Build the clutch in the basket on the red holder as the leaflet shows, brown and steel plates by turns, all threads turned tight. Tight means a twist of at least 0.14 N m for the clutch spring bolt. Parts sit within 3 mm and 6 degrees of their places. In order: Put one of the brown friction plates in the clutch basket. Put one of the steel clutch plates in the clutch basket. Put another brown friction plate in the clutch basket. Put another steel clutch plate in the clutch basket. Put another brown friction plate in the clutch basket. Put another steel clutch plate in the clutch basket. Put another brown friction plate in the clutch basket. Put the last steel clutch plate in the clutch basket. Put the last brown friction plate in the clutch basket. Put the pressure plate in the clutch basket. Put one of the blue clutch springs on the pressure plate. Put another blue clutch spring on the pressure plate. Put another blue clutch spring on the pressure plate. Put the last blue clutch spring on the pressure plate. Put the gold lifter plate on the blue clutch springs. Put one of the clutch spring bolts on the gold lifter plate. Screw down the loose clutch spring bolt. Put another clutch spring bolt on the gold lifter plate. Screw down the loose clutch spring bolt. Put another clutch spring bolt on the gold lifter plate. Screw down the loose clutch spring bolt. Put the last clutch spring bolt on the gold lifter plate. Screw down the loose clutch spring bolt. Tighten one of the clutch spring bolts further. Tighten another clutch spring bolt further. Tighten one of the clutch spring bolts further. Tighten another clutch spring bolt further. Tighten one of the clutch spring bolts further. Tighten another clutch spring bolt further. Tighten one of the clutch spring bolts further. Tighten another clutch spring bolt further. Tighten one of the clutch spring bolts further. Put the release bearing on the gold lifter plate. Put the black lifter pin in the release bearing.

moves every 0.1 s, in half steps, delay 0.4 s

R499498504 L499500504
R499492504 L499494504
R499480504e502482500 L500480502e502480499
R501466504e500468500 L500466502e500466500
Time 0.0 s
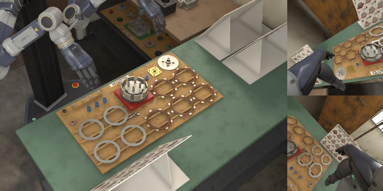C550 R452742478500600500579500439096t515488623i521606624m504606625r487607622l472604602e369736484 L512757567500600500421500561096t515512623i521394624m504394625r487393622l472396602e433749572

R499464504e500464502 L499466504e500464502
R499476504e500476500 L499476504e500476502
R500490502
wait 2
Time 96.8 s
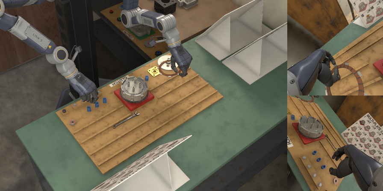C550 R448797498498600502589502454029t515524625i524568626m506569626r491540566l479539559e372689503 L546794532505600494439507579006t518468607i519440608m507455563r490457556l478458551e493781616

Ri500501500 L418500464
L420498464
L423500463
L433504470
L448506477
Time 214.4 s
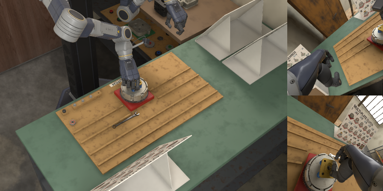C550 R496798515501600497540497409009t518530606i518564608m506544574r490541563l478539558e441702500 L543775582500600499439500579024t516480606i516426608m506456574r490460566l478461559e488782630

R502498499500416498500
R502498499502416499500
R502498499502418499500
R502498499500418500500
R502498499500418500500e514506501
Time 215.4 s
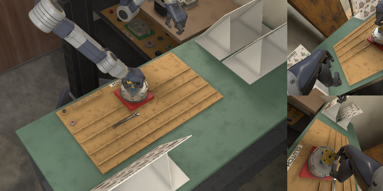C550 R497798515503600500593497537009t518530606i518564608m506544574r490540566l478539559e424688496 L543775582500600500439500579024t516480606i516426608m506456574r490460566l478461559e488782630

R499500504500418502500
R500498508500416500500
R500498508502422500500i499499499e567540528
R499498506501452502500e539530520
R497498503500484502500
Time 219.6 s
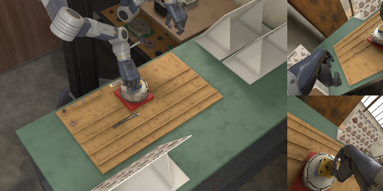C550 R496798515501600497538497408000t519535606i519555608m507545563r490542556l478542551e439701500 L543775582500600500439500579024t516480606i516426608m506456574r490460566l478461559e488782630

R501500504500568500500
R501500504500568500500e526532521
R501500504500570500500
R501500502500570498500e517526516
R501500502500566498500
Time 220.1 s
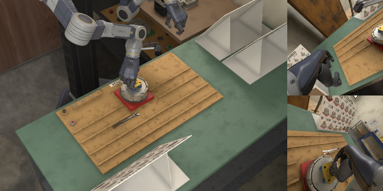C550 R496798515499600497473496404000t518535606i519555608m507545563r490542556l478542551e449710505 L543775582500600500439500579024t516480606i516426608m506456574r490460566l478461559e488782630

R500500502500544500500
R500500500500518500500t499508496r500501499
Rt499507497i502492495
Rt499507496i502491494
Rt500507497i502492495
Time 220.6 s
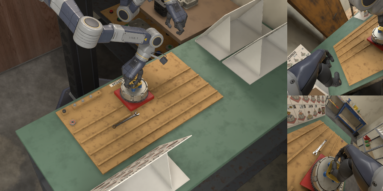C550 R496798516497600498420497440000t518535606i519555608m507545563r490542556l478542551e454718509 L543775582500600500439500579024t516480606i516426608m506456574r490460566l478461559e488782630

R500500500t500503499i500497498
Rt500499500i499500500
Rt500498500i499502500
Rt501496501i500503500
Rt501495500i500505500
Rt500496500i499507500m500499504r500498504l500498503
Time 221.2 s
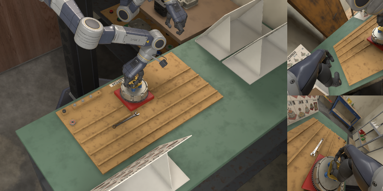C550 R496798516497600498415496447000t518535606i520555608m507545563r490543556l478542551e454719510 L543775582500600500439500579024t516480606i516426608m506456574r490460566l478461559e488782630

Rt499499500m500498507r500499504l500499503
Rm500498507r500498507l501498505
Ri500500499m500500506l500500503
Rm500501504r500499505l500500503
Rm500501503r500500502l500500502
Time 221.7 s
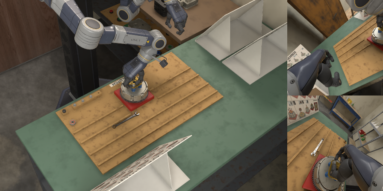C550 R496798516497600498415497447008t518530606i518561608m507544564r490542557l478542552e454719510 L543775582500600499439500579024t516480606i516426608m506456574r490460566l478461559e488782630

Rr500500502
R498496501
R494478501500492500500l501500501
R488456499500484500500
R477456501500464498500e475458475
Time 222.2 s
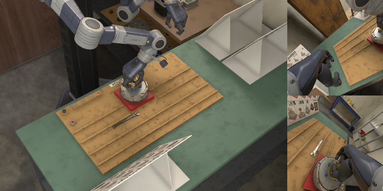C550 R496798516497600498415497447008t517531607i518564608m507543573r490540565l478540557e454719510 L543775582500600500439500579024t516480606i516426608m506456574r490460566l478461559e488782630

R463472501500442500500l500499501e466452471
R454486501500430500500
R452496501500428500500
R454500501500430500500e451462474
R454500501500430500500e450456478
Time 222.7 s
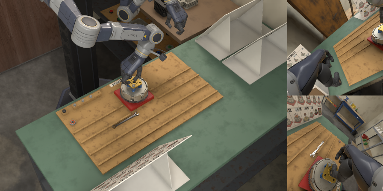C550 R495792516497600498421497439008t517531607i518563608m507544574r490540566l479540558e451713506 L543775582500600499439500579024t516480606i516426608m506456574r490460566l478461559e488782630

R454500501500428500500e443462480
R454502501500428500500e438462483
R455506499500430500500e426472482
R455510499500430500500e406486480
R454516501500430500500e385502481
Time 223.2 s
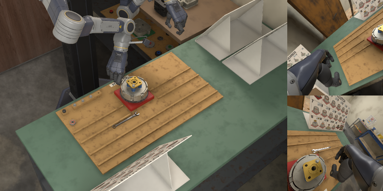C550 R482790516500600497482497402008t517531607i518563608m507544574r490540566l478539559e438702499 L543775582500600500439500579024t516480606i516426608m506456574r490460566l478461559e488782630

R454520501500428500500e367512491
R456526502500428498500e355518504
R456530502500428498500e356516519
R457532500500430498500e369512530
R457534498500430498500e404500532
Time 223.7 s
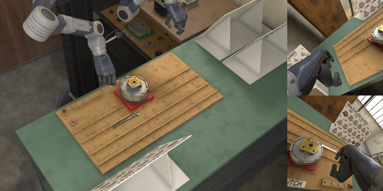C550 R469793515501600497549497413008t517531607i518563608m507544574r490540566l478539559e414696493 L543775582500600499439500579024t516480606i516426608m506456574r490460566l478461559e488782630

R457536498500428498500e436494528
R457538498500430500500e452500521
R462542497500442500500
R472544497500456500500
R484530500500474500500
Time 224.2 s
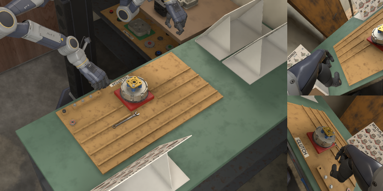C550 R457801516503600499593497464008t517531607i518563608m507544574r490540566l478539559e379699498 L543774582500600500439500579024t516480606i516426608m506456574r490460566l478461559e488782630

hold
hold
hold
R500500500
hold
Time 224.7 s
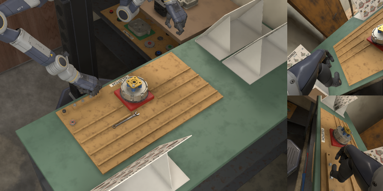C550 R449811515503600500599497511008t517531607i518563608m507544574r490540566l478539559e371703501 L543775582500600500439500579024t516480606i516426608m506456574r490460566l478461559e488782630

R500514500
R502532500
R502536500
R500530500
R500518502
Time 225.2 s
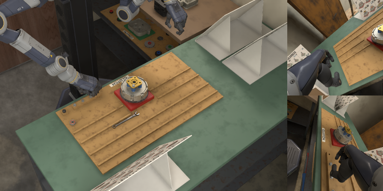C550 R449812515503600500599497513008t517531607i518563608m507544574r490540566l478539559e371704501 L543775582500600500439500579024t516480606i516426608m506456574r490460566l478461559e488782630

hold
hold
hold
Rt501505500i501495500
hold
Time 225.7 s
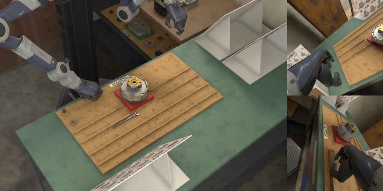C550 R449820515503600500599497513008t517531606i518563608m507544574r490540566l478539559e371712501 L543775582500600500439500579024t516480606i516426608m506456574r490460566l478461559e488782630

Ri500495500
Ri500496500
Rt500496500i500496500
Rt500499499i500499499
Rt500502498i500498498m500500497r500500497l501500498
Rt500503499
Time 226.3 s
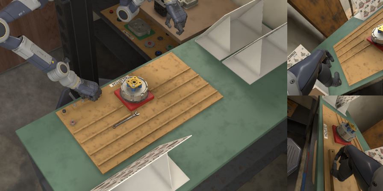C550 R449820515503600500599497513002t517535606i519559607m507544574r490540566l478539559e371712501 L543775582500600500439500579024t516480606i516426608m506456574r490460566l478461559e488782630

Ri500497499m500500497r500500497l501500497
Ri501496499m500500497r500500497
Rm500500497l500500498
Rt501502499m500500497r500500497l500500498
hold
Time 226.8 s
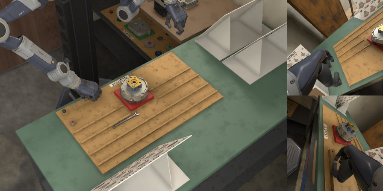C550 R449820515503600500599497513002t517534605i519557607m507544572r490540564l479539558e371712501 L543775582500600500439500579024t516480606i516426608m506456574r490460566l478461559e488782630

R500496502t500502499m500500497r500501498l500501498
R500486502
R501476502500498500500
R505472505500496500500m500501499r500501499l500501499
R515464506500486500500
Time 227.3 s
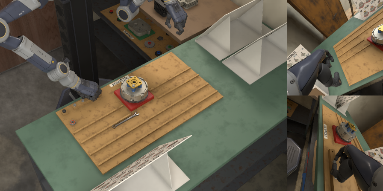C550 R449820515503600500599497513002t518534606i519557608m507544567r490540560l479539554e371712501 L543775582500600500439500579024t516480606i516426608m506456574r490460566l478461559e488782630

R536450511500468500500
R552436515500454500500r500501499e570440476
R561428519500446500500e575440481
R565428520500442500500e577448486
R569434521502440500500e579462488
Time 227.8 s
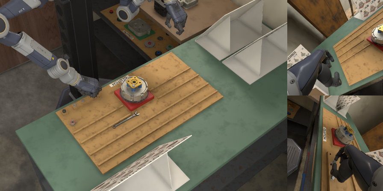C550 R450813515503600500598497518002t518534606i519557608m507545564r490541558l478541553e373705500 L543775582500600500439500579024t516480606i516426608m506456574r490460566l478461559e488782630

R571446521502438500500e583480489
R571464521500436500500e593504489
R571482521500436500500
R571494521500436500500
R571498521500436500500
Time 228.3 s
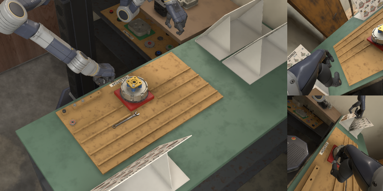C550 R465797520503600502580497560002t518534606i519557608m507545564r490542557l478541552e394690495 L543775582500600500439500579024t516480606i516426608m506456574r490460566l478461559e488782630

R571500521500436500500
R565506520500440500500
R552516516500454500500
R532518512500470500500
R513510505500486500500
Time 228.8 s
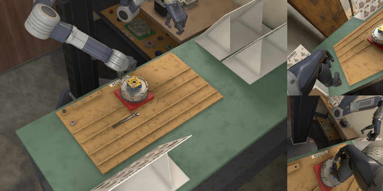C550 R487790526501600503525497597002t518534606i519557608m507545564r490542557l478541552e422695495 L543775582500600500439500579024t516480606i516426608m506456574r490460566l478461559e488782630

R501502502498496500500
hold
hold
R496508499
R495516497
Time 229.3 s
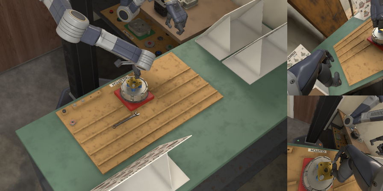C550 R500793529499600504487496599002t518534606i519557608m507545564r490542557l478541552e442704501 L543775582500600500439500579024t516480606i516426608m506456574r490460566l478461559e488782630

R496516499
R498512501
R498508501
hold
hold
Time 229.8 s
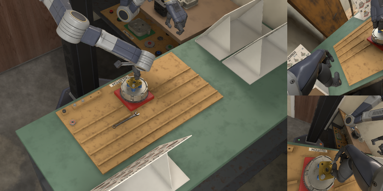C550 R499795529499600503487497599002t518534606i519557608m507545564r490542557l478541552e442705501 L543775582500600500439500579024t516480606i516426608m506456574r490460566l478461559e488782630

hold
R498504501
R498508501
R498506501
R498504501t500503499i500495498
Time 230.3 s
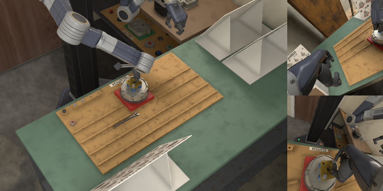C550 R499797529499600503487497599002t518534606i519557608m507545564r490542557l478541552e443706501 L543775582500600499439500579024t516480606i516426608m506456574r490460566l478461559e488782630

hold
hold
R500502500
R500500500
R500500502
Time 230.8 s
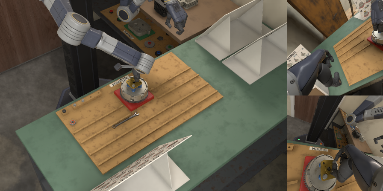C550 R499798529499600503487497599001t517534606i519557607m507545564r490542557l478541552e443707501 L543775582500600499439500579024t516480606i516426608m506456574r490460566l478461559e488782630

R500500502
R501502502
hold
hold
R498504500
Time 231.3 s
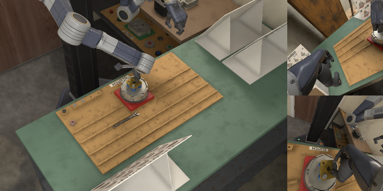C550 R499798529499600503487497599001t517534606i519556608m507545564r490542557l478541552e443707501 L543775582500600500439500579024t516480606i516426608m506456574r490460566l478461559e488782630

hold
R496504501
hold
R496504499
hold
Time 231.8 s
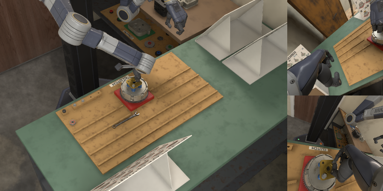C550 R500798529499600503487497599001t517534606i519556608m507545564r490542557l478541552e444707501 L543775582500600499439500579024t516480606i516426608m506456574r490460566l478461559e488782630

hold
R496500499
R496498499
R498498501
R500498502
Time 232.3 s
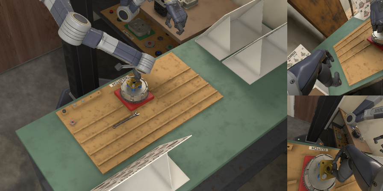C550 R500798529499600503487497599001t517534606i519556608m507545564r490542557l478541552e443707501 L543775582500600499439500579024t516480606i516426608m506456574r490460566l478461559e488782630

R501498504t501502499i501497498m500500501
Rt501501500i501498499m500499502r500500501l501500501
Rr500499502l501499502
Rm500500502
hold
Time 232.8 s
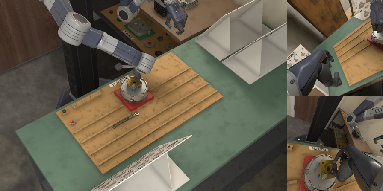C550 R500798529499600503487497599001t517534606i519556608m507545564r490542557l478541552e443707501 L543775582500600500439500579024t516480606i516426608m506456574r490460566l478461559e488782630

hold
hold
R498502501
hold
hold
R496500501
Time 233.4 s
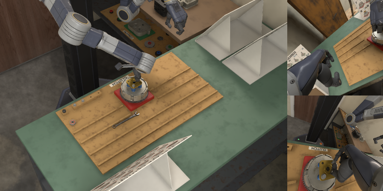C550 R500798529499600503487497599001t518534606i519556608m507544567r490541560l479540554e444707501 L543775582500600500439500579024t516480606i516426608m506456574r490460566l478461559e488782630

hold
hold
hold
Ri500499499
Rt500500499i500499500
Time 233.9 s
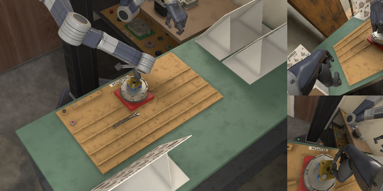C550 R500798529499600503487497599001t518534606i519556608m507544567r490541560l479540554e443707501 L543775582500600500439500579024t516480606i516426608m506456574r490460566l478461559e488782630

Rt500498500i500502500
Rt500497500i500503500
Rt500496501i500504500
Rt500498500i499505500m500500502r500500502l500500502
Rm500499504l500499503
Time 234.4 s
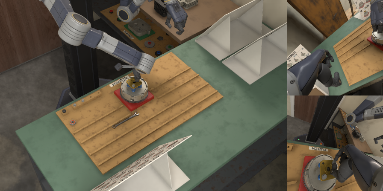C550 R500798529499600503487497599002t518534606i519557608m507544567r490541560l479540554e443707501 L543775582500600500439500579024t516480606i516426608m506456574r490460566l478461559e488782630

Rm500499504r500500502
Rm500500504r500500502l500499502
Rl500500502
R498498501500498500500r500500502
R494498499500494500500m499500501r499500502l500500502
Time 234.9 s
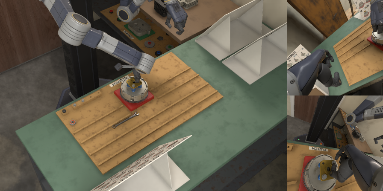C550 R500798529499600503487497599008t518530606i518563608m507544570r490541561l479539556e443707501 L543775582500600500439500579024t516480606i516426608m506456574r490460566l478461559e488782630

R494498499500494500500
Rm500500501r500500502
Rr500499501
hold
hold
Rt499505500i500495500
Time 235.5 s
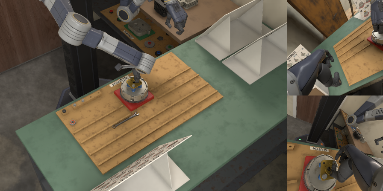C550 R499798529499600503485497599009t518530606i518563608m506544574r490541564l478539559e444707501 L543775582500600500439500579024t516480606i516426608m506456574r490460566l478461559e488782630

hold
R498500501500502498500t500504500i501495500
Rt500502500i500495500
R498498501500506500500t500497500i500495500
R500498502500516500500t500498500i500498499
R500500500500538500500t501503498i501496497m500500498r500500499l501500498
R499500496500558500500t501507496i501494495m500500497r500500497
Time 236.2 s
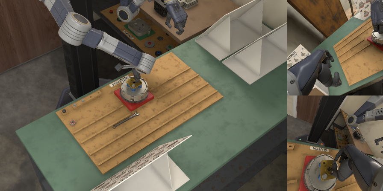C550 R499798529500600503485497599002t517534606i518558608m506544574r490540566l478539560e443707501 L543775582500600500439500579024t516480606i516426608m506456574r490460566l478461559e488782630

R497498495500568500500t501507496i501493495m500500497l501501497
R497498497500570500500t501508497i502491496m500500497r500500497e451476482
R497498497500570500500i502491495m500500497r500500497l501500497 Le502500499
R496498499500570498500t501507497m500500497l500500498
R494500499500568498500m500500497r500500497l500500498
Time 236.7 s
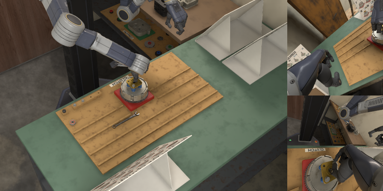C550 R499798529500600503512497599000t517535606i519556608m507544572r490540564l479539558e437706498 L543775582500600499439500579024t516480606i516426608m506456574r490460566l478461559e488782630

R494500499500568500500m500500497l500501498
R496500501500570500500m500500497r500501497l500501498
R496500501500570500500
R495500503500568500500m500501497r500501498l500501498
R495500503500568500500
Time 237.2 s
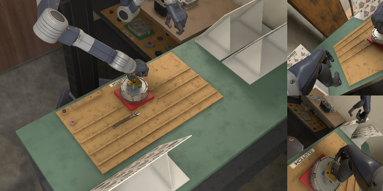C550 R500798528503600503566496575000t518535606i519556608m507544568r490540561l479540555e424698495 L543775582500600500439500579024t516480606i516426608m506456574r490460566l478461559e488782630

R497498503500568500500e548478524
R497498503500570500500t500506497r500502499l500501499e534502512
R497500503500570502500e519526498
R495500503500568502500
R495500503500568502500
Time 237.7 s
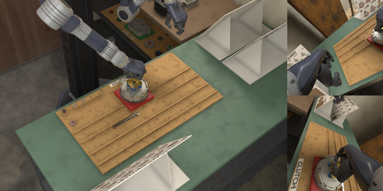C550 R499798528504600501598496518000t518535605i519556608m507545564r490541557l478541552e431686499 L543775582500600500439500579024t516480606i516426608m506456574r490460566l478461559e488782630

R497500503500568502500
R497502505500568502500e544536515
R497502505500568500500
R497500505500568500500e546536523
R497500505500570500500
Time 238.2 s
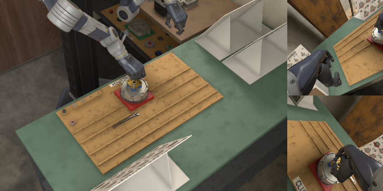C550 R498798527503600499585497448000t518535605i519556608m507545563r490543556l478542551e439692501 L543775582500600500439500579024t516480606i516426608m506456574r490460566l478461559e488782630

R499502506500570500500e540536524
R499502504500568500500
R499500504500568500500
R499502504500568500500e527536523
R499502504500568500500
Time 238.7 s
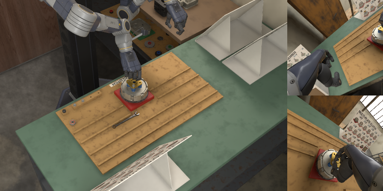C550 R498798528501600497541497409000t517535605i519556608m507545563r490543556l478542551e450701505 L543775582500600500439500579024t516480606i516426608m506456574r490460566l478461559e488782630

R501502504500568500500
R501502504500568500500e513532515
R501500502500568498500
R501500502500568498500e509524513
R500502502500564500500t501506498i501490493
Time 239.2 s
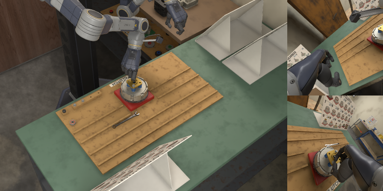C550 R497798528499600496470496405000t517535605i519556608m507545563r490543556l478542551e457711511 L543775582500600499439500579024t516480606i516426608m506456574r490460566l478461559e488782631

R500502500500540500500
hold
hold
Rt501505499i501493496
R500500500500496498500t500502500i500498499
